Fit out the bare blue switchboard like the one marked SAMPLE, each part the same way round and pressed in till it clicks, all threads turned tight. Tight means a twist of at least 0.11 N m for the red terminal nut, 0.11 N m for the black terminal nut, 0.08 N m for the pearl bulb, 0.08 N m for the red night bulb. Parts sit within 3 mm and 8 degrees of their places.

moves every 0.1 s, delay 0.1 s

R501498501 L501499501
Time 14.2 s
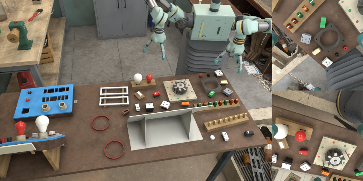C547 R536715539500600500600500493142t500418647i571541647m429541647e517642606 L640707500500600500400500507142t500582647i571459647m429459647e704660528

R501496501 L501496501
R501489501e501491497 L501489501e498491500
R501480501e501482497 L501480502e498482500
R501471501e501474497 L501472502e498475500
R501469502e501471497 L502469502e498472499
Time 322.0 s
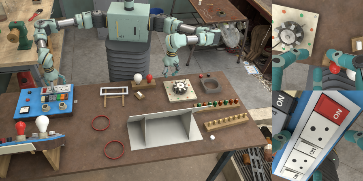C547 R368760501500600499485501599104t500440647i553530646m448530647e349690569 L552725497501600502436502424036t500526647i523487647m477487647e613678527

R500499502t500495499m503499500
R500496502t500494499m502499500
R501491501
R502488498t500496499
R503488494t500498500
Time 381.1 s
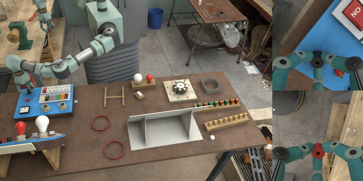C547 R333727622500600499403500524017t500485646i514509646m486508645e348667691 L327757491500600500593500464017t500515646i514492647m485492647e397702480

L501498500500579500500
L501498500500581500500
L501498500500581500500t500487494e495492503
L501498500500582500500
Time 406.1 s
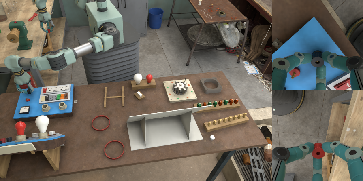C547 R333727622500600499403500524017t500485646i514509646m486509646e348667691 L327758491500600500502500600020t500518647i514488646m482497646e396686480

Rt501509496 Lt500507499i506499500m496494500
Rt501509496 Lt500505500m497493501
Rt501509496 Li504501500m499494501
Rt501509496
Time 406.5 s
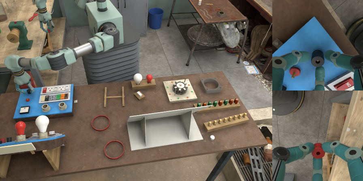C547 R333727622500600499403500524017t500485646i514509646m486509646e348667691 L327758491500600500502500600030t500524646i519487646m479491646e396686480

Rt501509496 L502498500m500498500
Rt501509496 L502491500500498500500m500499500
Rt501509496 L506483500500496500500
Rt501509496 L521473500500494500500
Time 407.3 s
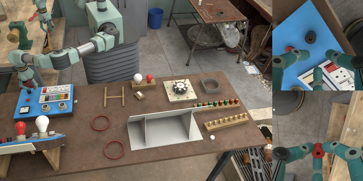C547 R333727622500600499403500524017t500485646i514509646m486509646e348667691 L341746490500600499492500600032t500524647i520488646m479489646e408678470

Rt501509496m510495495 L578469499501490499500
Rt501509496 L579469499501490499500
Rt501509496 L579469499500490499500
Rt501509496 L579469499500490499500
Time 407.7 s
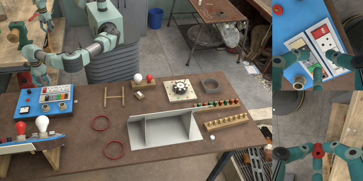C547 R333727622500600499403500524017t500485646i514509646m485508646e348667691 L364737490499600500481500598032t500524647i520488646m479489646e428673459

Rt501509496 L578469500500490499500
Rt501509496 L571472500500491499500
Rt501509496 L560476500500492499500
Rt501509496 L540484500
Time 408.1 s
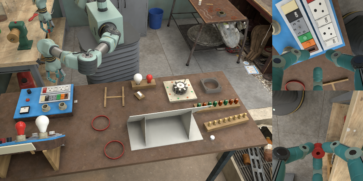C547 R334727622500600499403500524017t500485646i514509646m485508646e348667691 L386728489499600499472500596032t500524647i520488646m479489646e447670453

Rt501509496 L522491500
Rt501509496
Rt501509496 L504498501
Rt501509496m511496495
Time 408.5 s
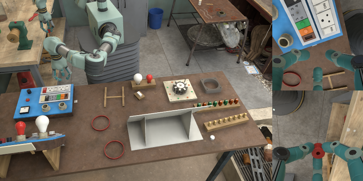C547 R333727622500600499403500524017t500485646i514509646m485508646e348667691 L392726489500600500469500595032t500524647i520488646m479489646e452670453

Rt501509496
Rt501509496 B499500500
Rt501509496 B493502504
Rt501509495 B481505510
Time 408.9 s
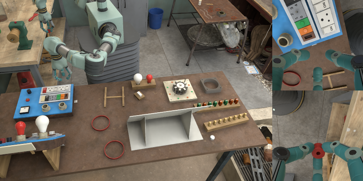C547 R334727621500600499403500524017t500485646i514509646m486509646e349667691 L393727489501600500469501595032t500524647i520488646m479489646e453670453

Rt501509495 B468509517
Rt501509496 B456512523
Rt501509496 B446515528
Rt501509496i486492492 B440516531
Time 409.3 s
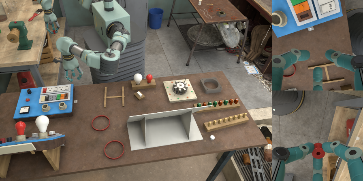C547 R351727617500600499402500518017t500485646i514509646m486509646e361667688 L418726489500600500463501593032t500524647i520488646m479489646e481670456

Rt501509496 B439516532
Rt501509496 B441516531
Rt501509496 B446515529
Rt501509496 B454512525
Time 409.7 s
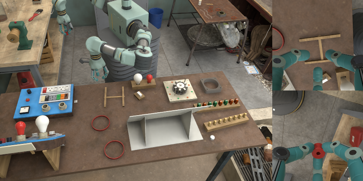C547 R375727612500600499400500509017t500485646i514509646m486509646e378667682 L453726490500600500455500589032t500524647i520488646m479489646e518670463

Rt501509496 B465509519
Rt501509496 B478506512
Rt501509496 B490504506
Rt501509496 B492505505
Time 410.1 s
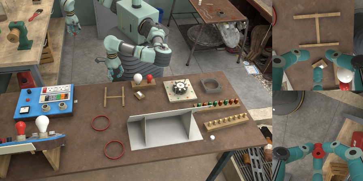C547 R385727610500600499400500505017t500485646i514509646m486509646e385668681 L469726492500600500451500587032t500524647i520488646m479489646e533670468

Rt501509496 B484512510
Rt501509496 B472521517
Rt501509496 B462528524
Rt501509496 B455533529
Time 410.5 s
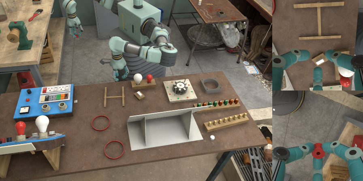C547 R396728605501600499400501500017t500485646i514509646m486509646e395667676 L485726490501600500447501585032t500524647i520488646m479489646e554670469

Rt501509496 B450536532
Rt501509496 B449537532
Rt501509496 B451535531
Rt501509496 B455532528
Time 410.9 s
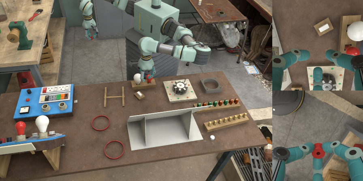C547 R425727594500600499400500491017t500485646i514509646m486509646e415667665 L524726489500600500439500580032t500524647i520488646m479489646e592670474

Rt501509496 B462527524
Rt501509496 B472521518
Rt501509496 B483513512
Rt501509496
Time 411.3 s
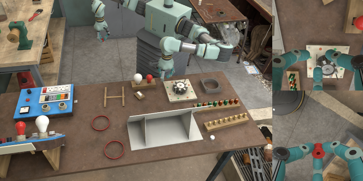C547 R442726590500600499401500485017t500485646i514509646m486509646e427668659 L547726490500600500435500576032t500524647i520488646m479489646e614670479

Rt501509496
Rt501509496
Rt501508496
Rt501508496
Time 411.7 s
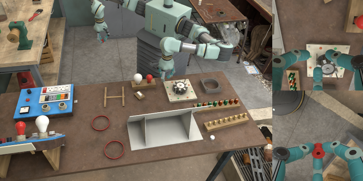C547 R440728589501600500401501485017t500485646i514509646m486509646e427668659 L544727490501600500435501576032t500524647i520488646m479489646e615670479

Rt501509496
Rt501509496i486491492
Rt501509496
Rt501508496
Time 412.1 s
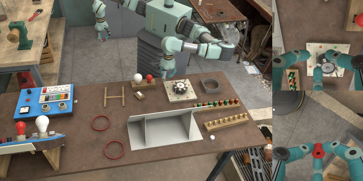C547 R441727590500600499401500485017t500485646i514509646m486509646e428667659 L546726490500600500435500576032t500524647i520488646m479489646e615670479

Rt501509496
Rt501509496
Rt501509496
Rt501509496
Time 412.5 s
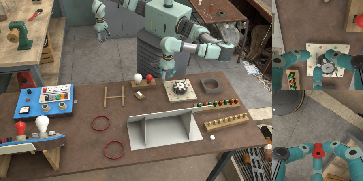C547 R441727590500600499401500485017t500485646i514509646m486509646e428667659 L546726490500600500435500576032t500524647i520488646m479489646e615670479

Rt501509496
Rt501509496 L504500499500499500500t500503499i503499500m497498500
Rt501509496 L517504492500497500500t500503499
Rt501509496 L533509485500494500500t500502500
Rt501509496 L550514476500491500500
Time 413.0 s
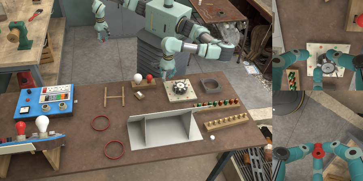C547 R441727590500600499401500485017t500485646i514509646m486509646e428667659 L548727489500600500434500575037t500527646i523487646m477487646e619671480

Rt501509496 L563518469500489500500
Rt501509496 L570521466500487500500
Rt501509496 L573522464500487500500
Rt501509496 L573522465500487500500
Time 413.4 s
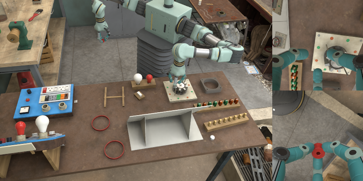C547 R441727590500600499401500485017t500485646i514509646m486509646e428667659 L566733479500600500425500567038t500527647i523487646m476487646e639680487

Rt501509496 L573522465499487500500
Rt501509496 L573522465499487500500
Rt501509496 L573522465499486499500
Rt501509496m510495495 L574521464500486499500
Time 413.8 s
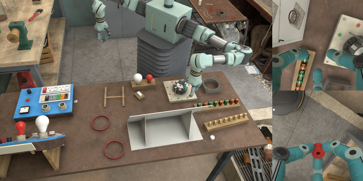C547 R441727590500600499401500485017t500485646i514509646m486509646e428667659 L588740467499600500417499556038t500527647i523487646m476487646e654689498

Rt501509496i486492492 L574521464500486499500
Rt501509496 L574521464500487499500e520518524
Rt501509496i486491492 L571521466499487499500
Rt501509496 L564519470499489500500
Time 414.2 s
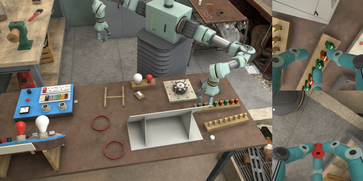C547 R441727590500600499401500485017t500485646i514509646m485508646e428667659 L611747456500600501410499543038t500527647i523487646m476487646e662695505

Rt501509496 L550515474499491500500
Rt501509496 L529510475
Rt501509496 L508504472
Rt501509496 L493501466
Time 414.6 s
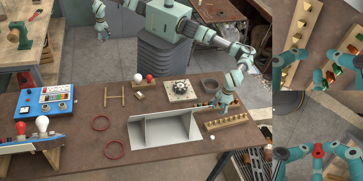C547 R441727590500600499401500485017t500485646i514509646m485508646e428667659 L625752447499600500406499534038t500527647i523487646m476487646e662695506

Rt501509496 L485501460500499499500
Rt501509496 L481501457
Rt501509496 L480501455
Rt501509496 L480500455
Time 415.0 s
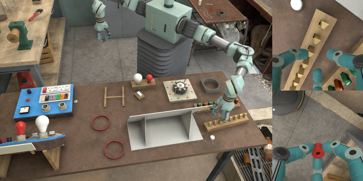C547 R441727589500600499401500485017t500485646i514509646m485508646e428667659 L621753434500600501406500533038t500527647i523487646m476487646e651689495

Rt501509496 L480501455
Rt501509496 L480502456
Rt501509496m511496495 L481505460
Rt501509496 L486510470
